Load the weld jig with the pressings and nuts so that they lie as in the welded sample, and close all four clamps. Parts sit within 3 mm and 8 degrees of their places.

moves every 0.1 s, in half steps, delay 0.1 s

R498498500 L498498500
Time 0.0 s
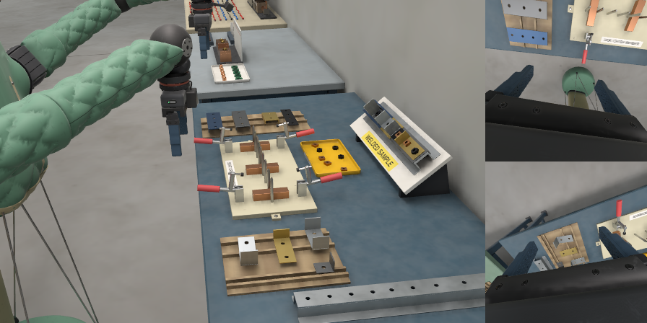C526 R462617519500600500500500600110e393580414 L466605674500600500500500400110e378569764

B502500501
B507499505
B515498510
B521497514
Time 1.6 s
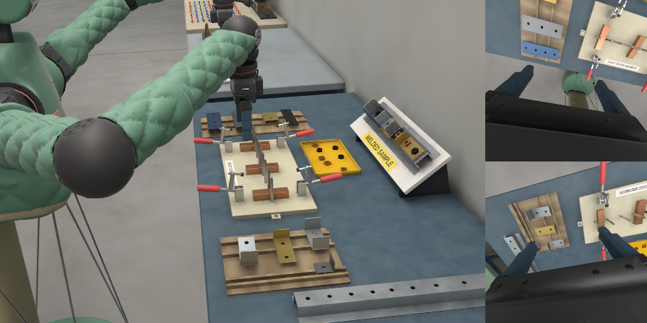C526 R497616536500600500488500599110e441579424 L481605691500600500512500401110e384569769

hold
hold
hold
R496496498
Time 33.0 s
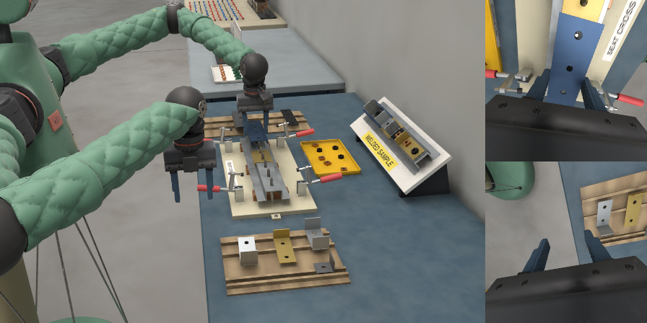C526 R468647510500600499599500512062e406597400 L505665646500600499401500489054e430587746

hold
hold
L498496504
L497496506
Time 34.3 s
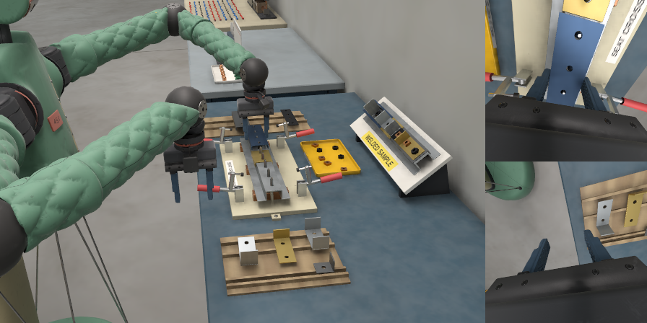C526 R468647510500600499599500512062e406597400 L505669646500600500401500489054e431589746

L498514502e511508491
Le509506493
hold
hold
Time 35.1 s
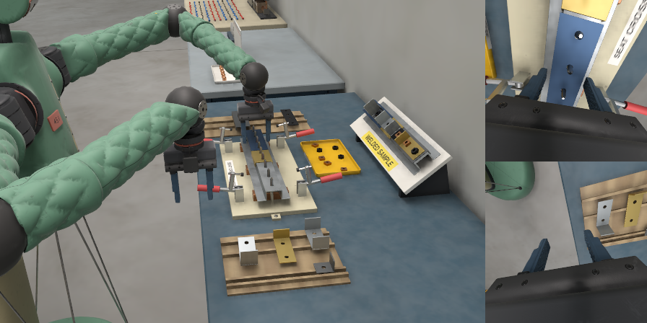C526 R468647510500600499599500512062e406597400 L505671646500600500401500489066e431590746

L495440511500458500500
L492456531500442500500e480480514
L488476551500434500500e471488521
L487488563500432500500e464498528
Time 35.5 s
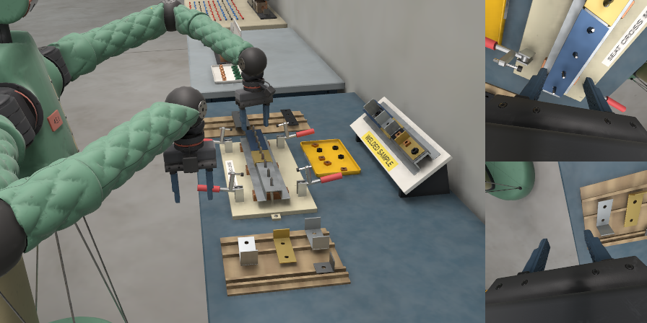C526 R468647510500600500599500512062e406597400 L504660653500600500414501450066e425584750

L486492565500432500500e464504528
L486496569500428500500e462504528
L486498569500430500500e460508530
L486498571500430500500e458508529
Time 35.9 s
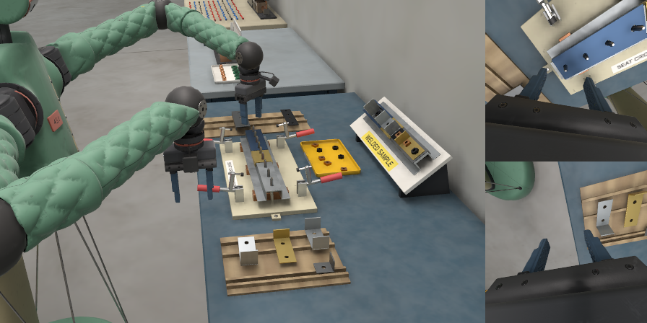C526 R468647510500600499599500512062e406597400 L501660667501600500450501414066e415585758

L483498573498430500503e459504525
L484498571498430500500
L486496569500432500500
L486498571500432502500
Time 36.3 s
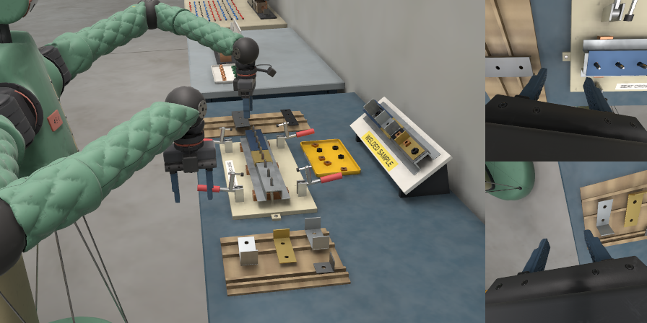C526 R468647510500600499599500512062e406597400 L499660680501600500494500400066e406585763

L486498569500430500500
L486498571500430500500e464508518
L484496571500430500500e464502516
L484496571500430500500e462502516
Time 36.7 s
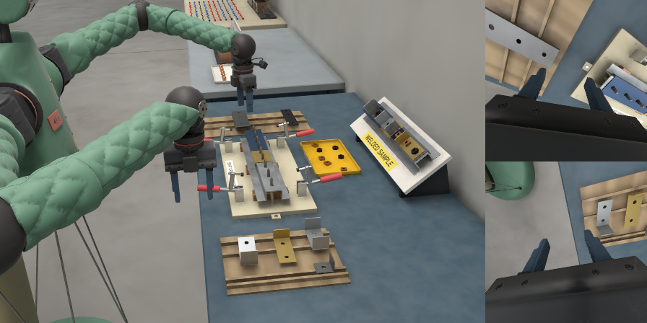C526 R468647510500600499599500512062e406597400 L496660695500600500545500411069e396588769

L484498569500432500500
L486500567500432500500
L486500565500430500500
L487506559502430500500
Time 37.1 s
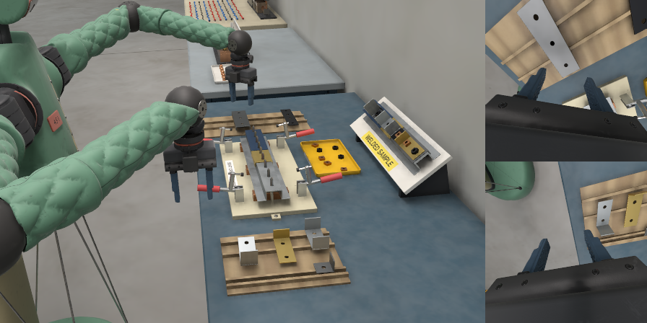C526 R468647510500600499599500512062e406597400 L493660712500600499587499451069e383590774

L490512553502432500500e483504506
L491524539500434500500
L493532523500440500500
L495536511500454500500
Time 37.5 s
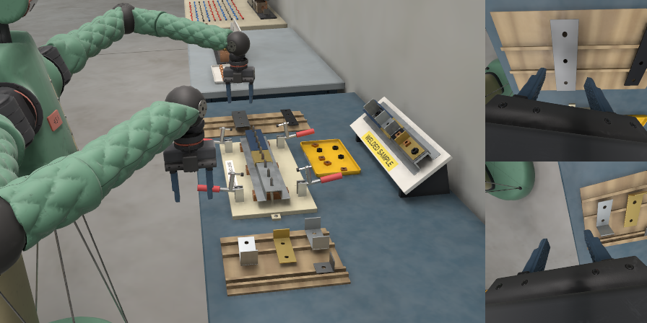C526 R468647510500600499599500512062e406597400 L491664720500600500600500493069e379592775

L498530502500472500500
L498518500500486500500
hold
hold
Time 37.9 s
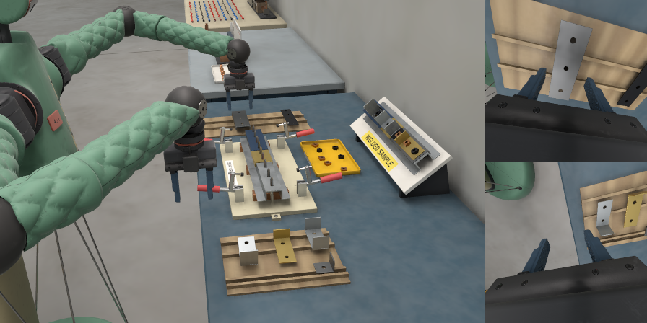C526 R468647510500600499599500512062e406597400 L491670721500600500599500512069e379594776

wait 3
L498498498
L498496496
L498496496
hold
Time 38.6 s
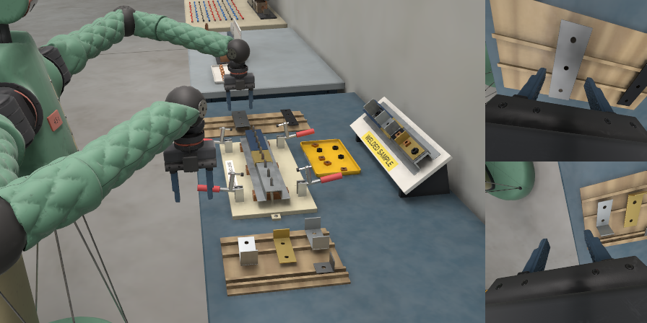C526 R468647510500600499599500512062e406597400 L491670721500600500599500511069e379594776

hold
L498512500
L498528500500498500500
L498544500e521508494
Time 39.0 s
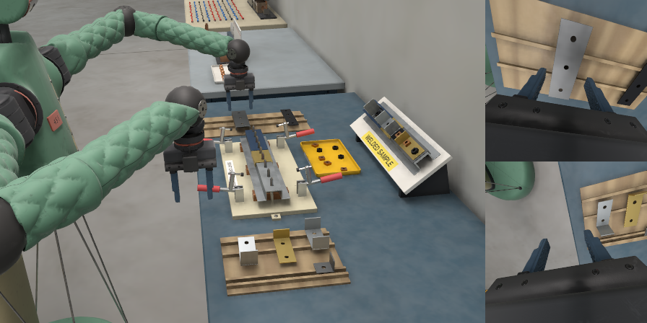C526 R468647510500600499599500512062e406597400 L491672720500600500599500512069e379595776

L498548500e521506494
L498538500500500498500e519506494
L498524500
L496510500
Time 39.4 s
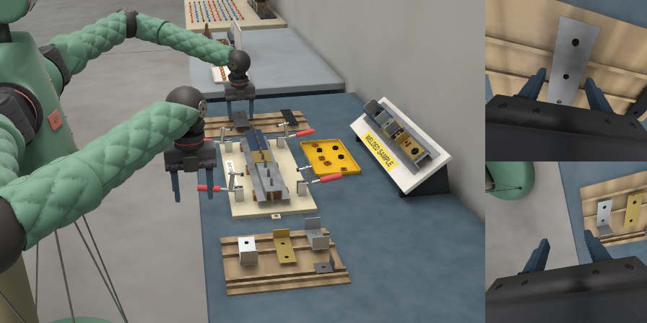C526 R468647510500600499599500512062e406597400 L491681721500600500599500512069e381596775

hold
hold
L498498498500500500460
L500498498500500500460
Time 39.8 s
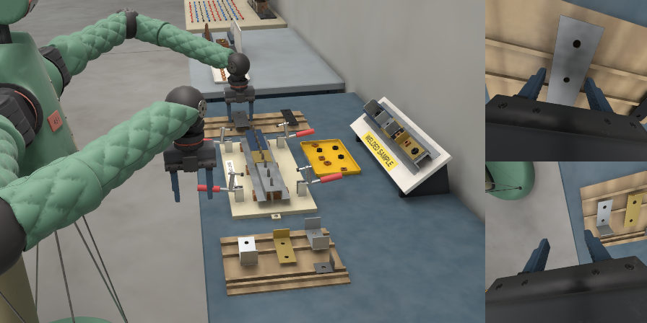C526 R468647510500600499599500512062e406597400 L491683721500600500599500512069e381596775

L500498500500500500460
L498496500500500500460
L496496500500500500490
L498496500500500500490
L498496500500500500490
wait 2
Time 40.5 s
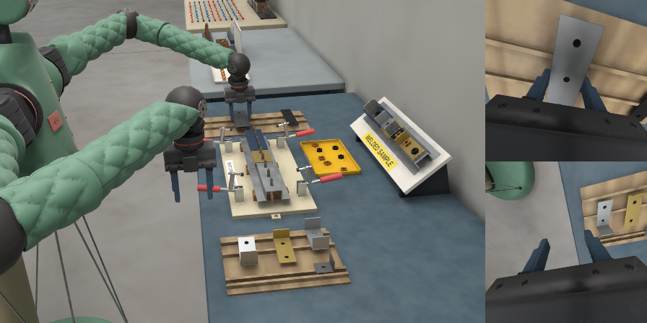C526 R468647510500600499599500512062e406597400 L491683720500600500599500512054e381596775

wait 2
L498480500
L498460500500506500500
L498430496500522500500
L499408492500540500500
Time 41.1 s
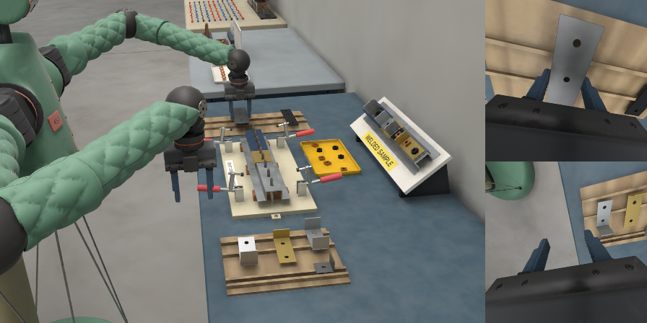C526 R468647510500600499599500512062e406597400 L491676720500600500600500505054e379595776

L501402474500556500500e517470492
L505416454502566500500e532468488
L510438429502568500500e553472480
L513460409500568500500e563476475
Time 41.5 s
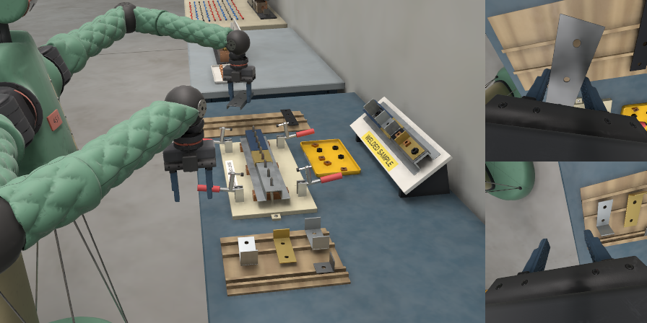C526 R468647510500600499599500512062e406597400 L492658711500600500592500460054e383589774

L516480399500564500500e574480471
L514490395500560500500e581484465
L513496393500556500500e583486462
L513494393498556500500e584486458
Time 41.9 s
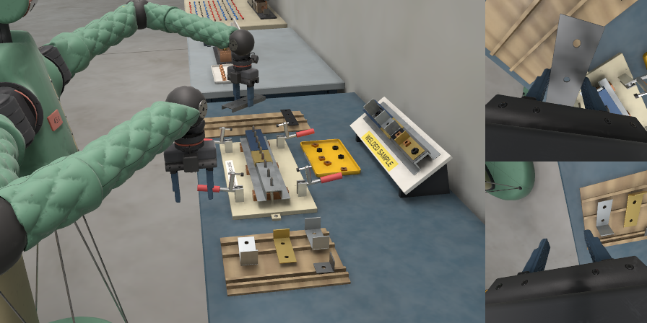C526 R468647510500600499599500512062e406597400 L496656692500600500568500427054e394586769

L514494395498558500500e584486454
L515496393500558500500e587488450
L512498395500556500500e585490446
L512496395500558500500e585492442
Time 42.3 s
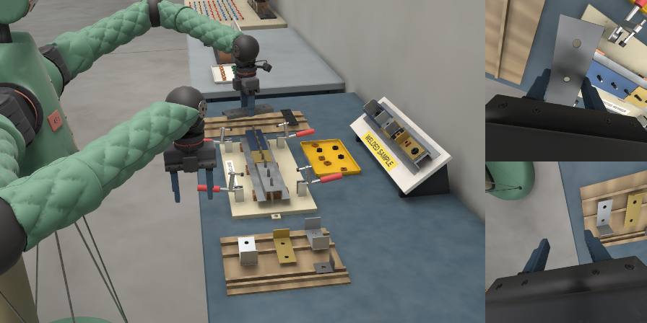C526 R468647510500600499599500512062e406597400 L499657665500600500525500403054e415582757

L514494397498556500500e582494439
L514494395498558500500e582496435
L514496397500556498500e581500431
L514496397500556498500e579500427
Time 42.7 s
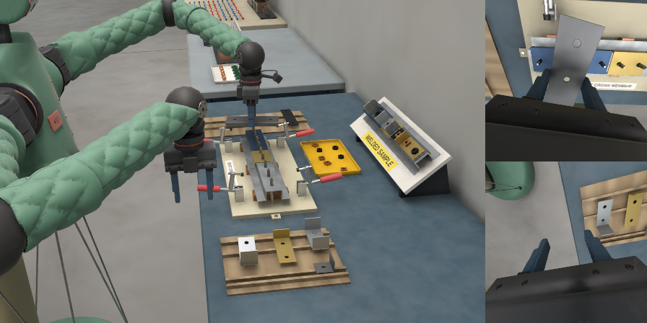C526 R468647510500600499599500512062e406597400 L503656643500600500483500402054e431580745

L514496395500558500500e577504425
L514496395498558500500e574506422
L514496397498556500500e570508420
L512494397500558500500e568508415
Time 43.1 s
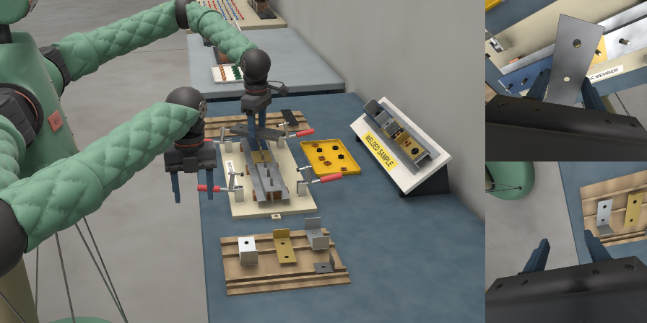C526 R468647510500600499599500512062e406597400 L507656620500600500443500418054e445580729

L512496399500558500500e565508413
L514494399498556498500e561514413
L514496395498558498500e559516406
L512502399500558500500e555518406
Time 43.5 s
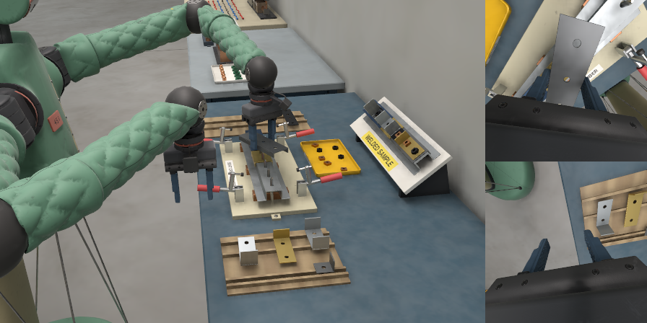C526 R468647510500600499599500512062e406597400 L510657597500600500413500451054e458581710

L510512413500556500500e546522417
L508524429498554498500e539530428
L504534462498536498500e525536457
L499532492500516500500e515532478
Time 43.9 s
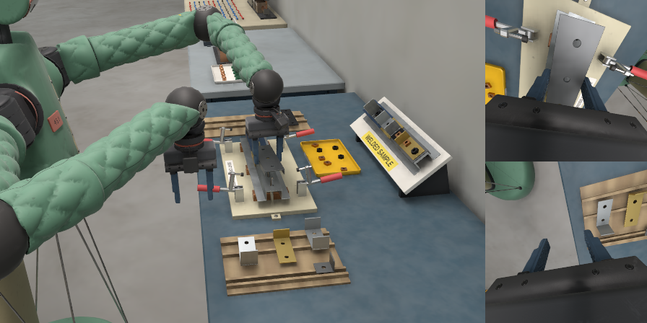C526 R468647509500600499599500512062e407597400 L512661582500600500401500484054e464584699

L497520506500506500500e507522491
Le505512493
hold
hold
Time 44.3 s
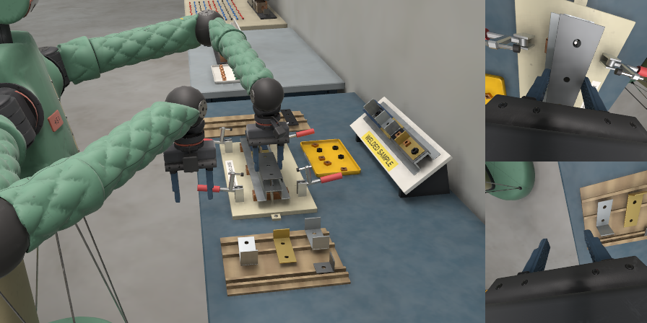C526 R468647510500600499599500512062e407597400 L512665582500600500401500488054e465587697

hold
hold
hold
L497494506
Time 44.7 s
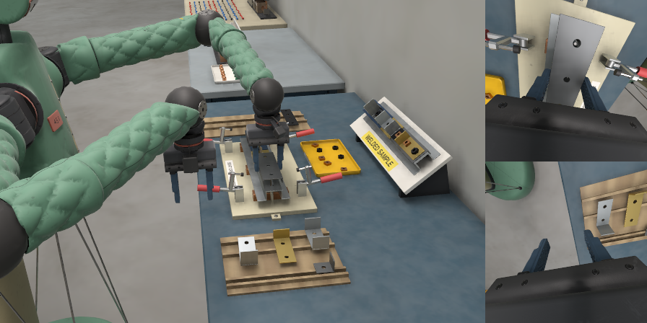C526 R468647510500600499599500512062e407597400 L512665581500600500401500488054e466587697

hold
hold
hold
L498504502
L500514504
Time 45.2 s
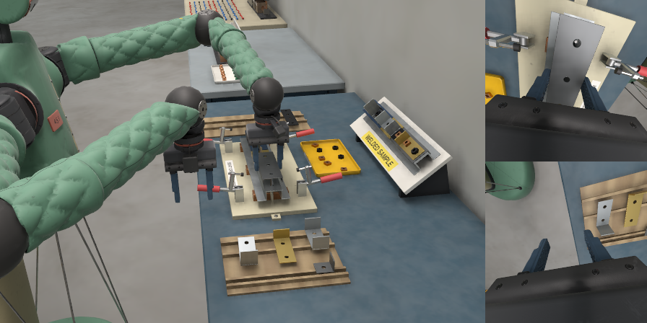C526 R468647510500600499599500512062e407597400 L512665582500600500401500488054e465588697

L500518504
L498518502
L498520502
L498524502500500500512
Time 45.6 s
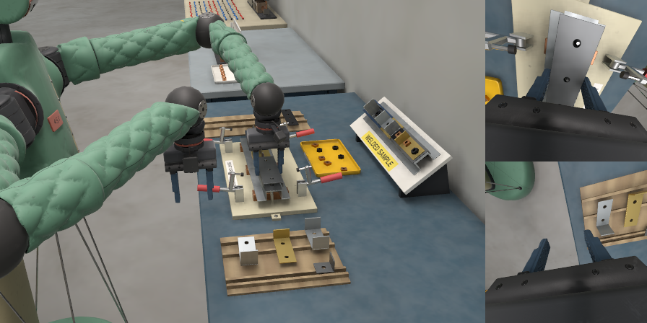C526 R468647510500600499599500512062e407597400 L512670582500600500401500488054e466591697

L498514502
L498502502
hold
hold
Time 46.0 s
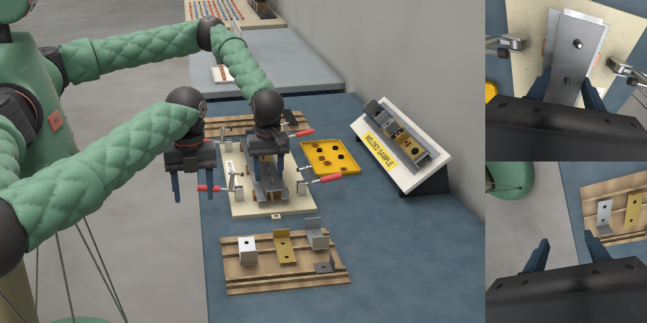C526 R468647510500600499599500512062e407597400 L513673582500600500401500488054e466592697

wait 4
L498498502
hold
hold
hold
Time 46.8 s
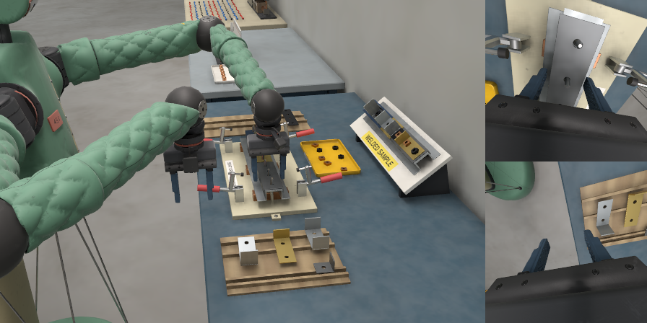C526 R468647510500600499599500512062e407597400 L513673582500600500401500488066e466592697

L498480502e503490488
L498458504
L499434512
L501424526
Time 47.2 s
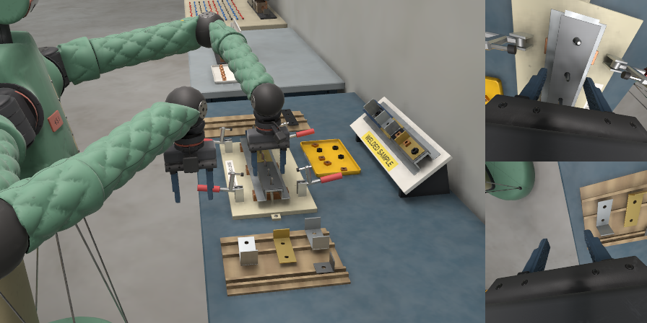C526 R468647510500600499599500512062e407597400 L513666583500600501401500488066e465588698

L507436559e479478538
L511462590500500500497e471490557
L516484607e466502566
L517494609e464508566
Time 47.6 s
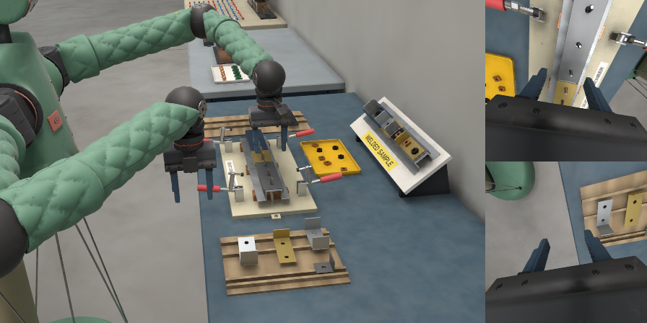C526 R468647510500600499599500512062e407597400 L515657597500600500401500488063e460584707

L517498609e465510560
L515498609e463514560
L515496609e463514556
L515496611e461514556
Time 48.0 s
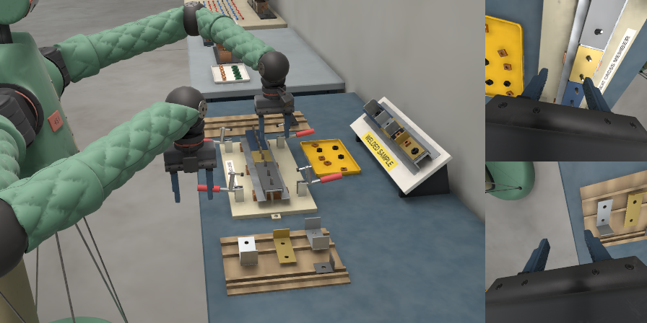C526 R468647510500600499599500512062e406597400 L520657623500600500401500488063e448585726

L517496609e459512554
L517498609500500500497e462510546
L516498607e463514544
L515498609e463514542
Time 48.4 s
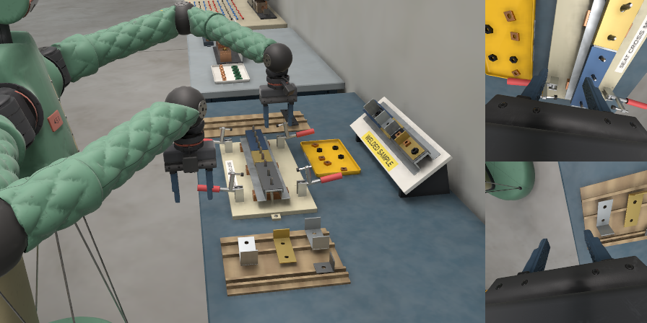C526 R468647510500600499599500512062e406597400 L523657643500600500401500488063e441586736

L516498607e466512536
L517496609e466512534
L516498607e468512530
L516498607e471510527
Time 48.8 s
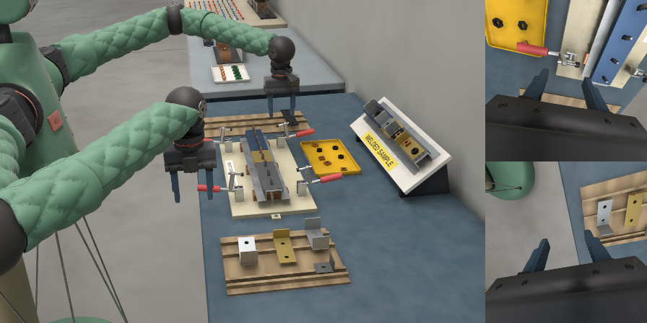C526 R468647510500600499599500512062e406597400 L528657669500600500401500488060e429588748

L515498609e471510525
L516496607500500500497e475512521
L515496609e478516519
L516496605e480512516
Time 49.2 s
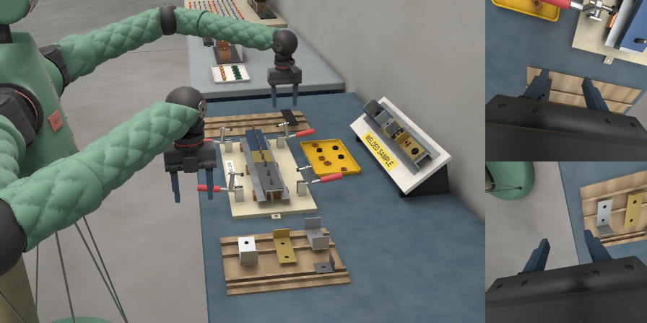C526 R468647510500600499599500512062e406597400 L531656690499600500401499488060e423589753

L517498609e484512512
L518498607500500498500e489508509
L515504609e491510507
L514512600
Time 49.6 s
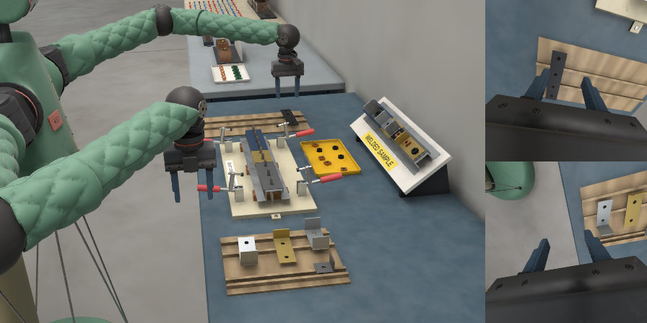C526 R468647510500600499599500512062e406597400 L536657716500600499401500488057e416591758

L511536578
L508558555
L503558527
L499544510e519518490
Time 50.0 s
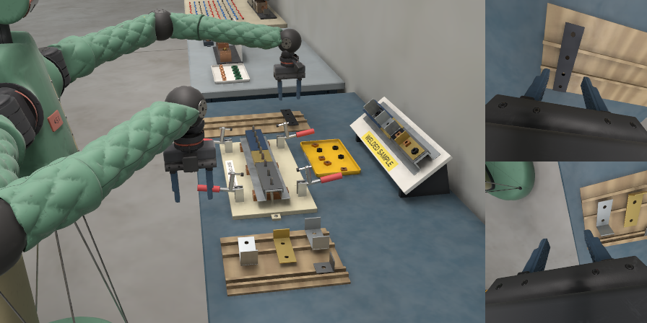C526 R468647510500600499599500512062e406597400 L538666728500600499401500488057e415595759

L498520498
L496504498
hold
hold
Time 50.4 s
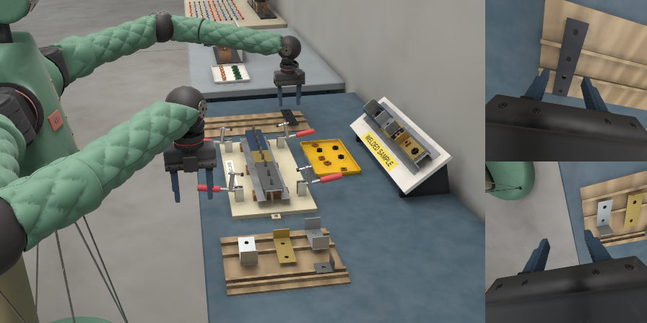C526 R468647510500600499599500512062e406597400 L538671729500600500401500488057e415597759

hold
hold
L498498498
L498496496
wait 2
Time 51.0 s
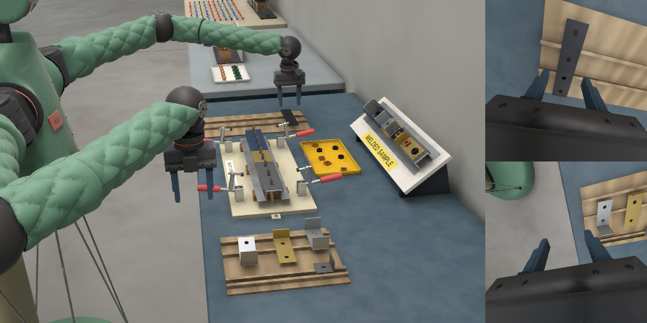C526 R468647510500600499599500512062e406597400 L538671728500600500401500488057e415597759

hold
L496514500
L496530500
L496544500
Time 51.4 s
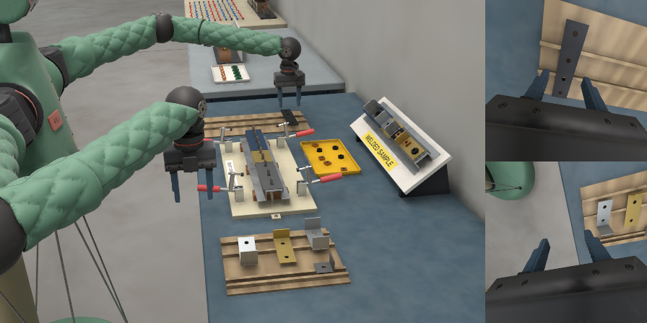C526 R468647510500600499599500512062e406597400 L538674728500600500401500488057e416599759

L498546500
L496540502
L498524502500500500500e520512488
L498510500e518502488
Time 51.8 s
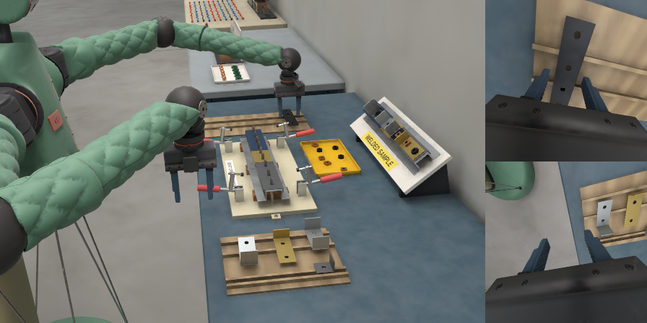C526 R468647510500600499599500512062e406597400 L538683728500600500401500488057e416602759

Le515506490
hold
L498496500500500500460
L498498502500500500460
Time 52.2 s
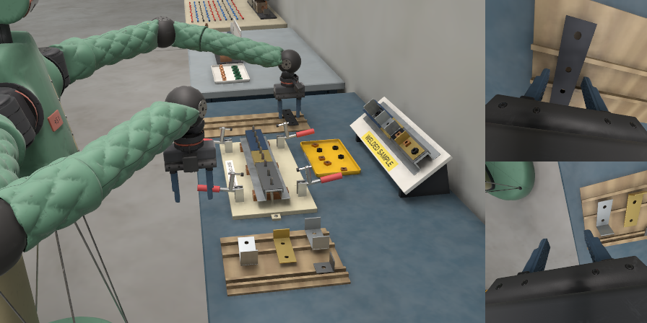C526 R468647510500600499599500512062e406597400 L538683728500600500401500488057e417602759

L498498500500500500460
L498496500500500500460
L498496500500500500490
L498496500500500500490
L498496500500500500490
hold
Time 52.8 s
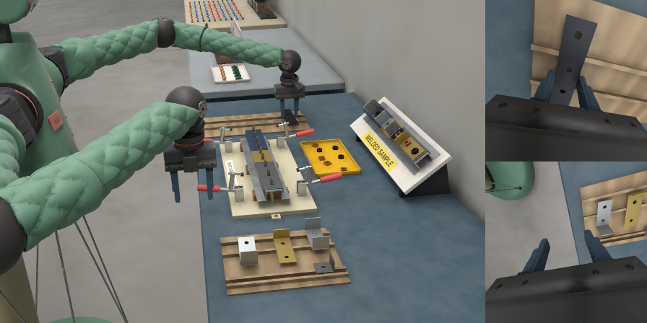C526 R468647510500600499599500512062e406597400 L538683728500600500401500488040e417602759

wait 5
L496496500
hold
hold
hold
L498478500
L498458500
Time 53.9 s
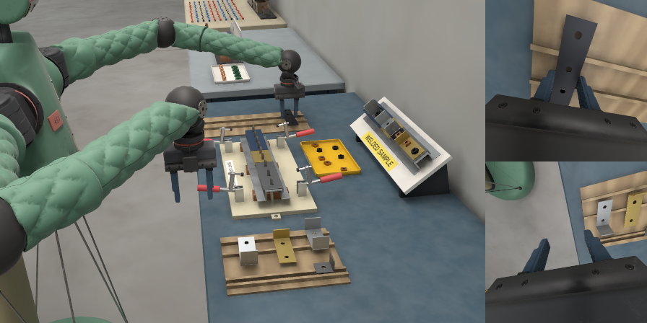C526 R468647510500600499599500512062e406597400 L538683728500600500401500488040e417602759

L496432500e505474495
L495412493
L493402475
L488412452
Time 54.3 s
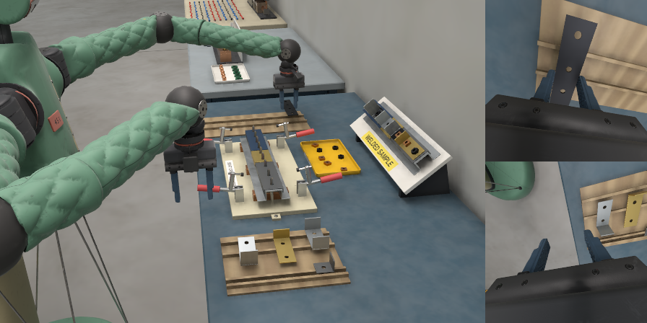C526 R468647510500600499599500512062e406597400 L537671728500600500401500488040e415597759

L480438427e516478488
L477462409e518482486
L474480400e524488483
L472492398e526496481
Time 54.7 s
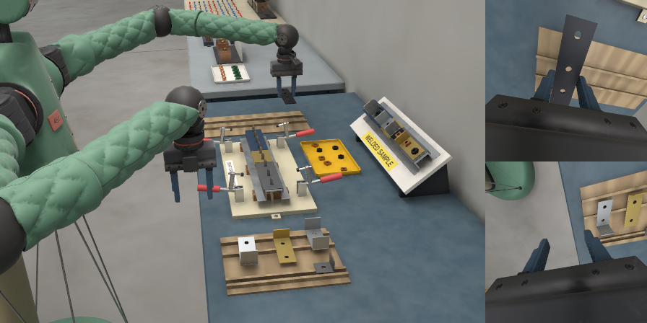C526 R468647510500600499599500512062e406597400 L533657710500600500401500488040e416591758

L472496394e529498479
L474498398e533496476
L472496398e535494474
L472496398e540498470
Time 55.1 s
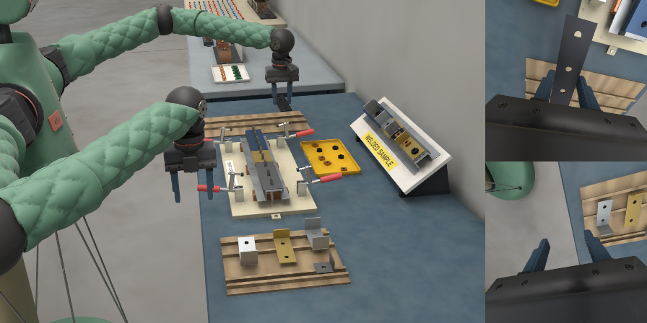C526 R468647510500600499599500512062e406597400 L527657688500600500401500488040e421589754

L472496398e542502469
L472498400e542500467
L472496398e547498461
L472496398e547498459
